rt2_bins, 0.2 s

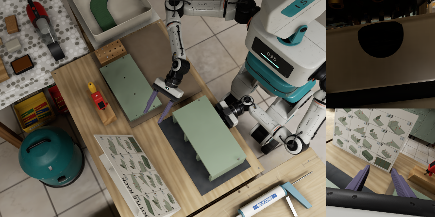R 636 -200 173, 77 13 -62, 21 -97 6, 67. L 488 -38 58, 98 -21 0, 21 98 0, 16. Base. Camera 937 314 1628, -22 -32 -92, -75 66 -5

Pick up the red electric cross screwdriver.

0 144 84 129 132 121 106 121 128 128 128 128 128 128 255 128 128 128
